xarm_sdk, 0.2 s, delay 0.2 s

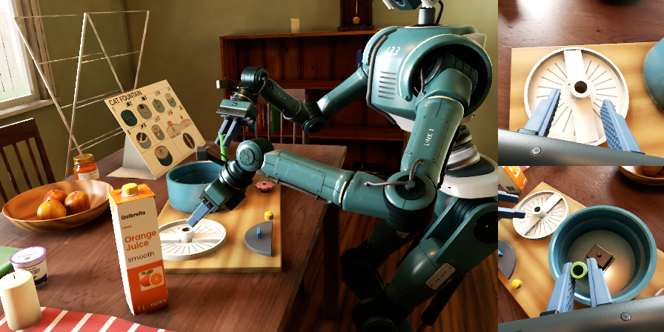R 550 8 926, 43 53 -73, 77 -63 -1, 17. L 576 278 837, 64 -23 -73, -34 -94 -1, 52. Base. Camera 386 1183 1262, 8 -94 -33, -100 -6 -5
right.set_servo_cartesian([550.3, 7.9, 926.1, -179.6, -42.8, 50.4])
right.set_gripper_position(130)
left.set_servo_cartesian([576.0, 278.5, 837.1, -179.6, -43.0, -19.9])
left.set_gripper_position(403)
base.move(0.0, 0.0, 0.0)

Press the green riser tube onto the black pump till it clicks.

right.set_servo_cartesian([581.6, -0.4, 898.5, -180.0, -43.2, 50.5])
right.set_gripper_position(0)
left.set_servo_cartesian([576.0, 278.6, 837.1, -179.6, -43.0, -19.9])
base.move(-0.1, -0.2, 0.0)
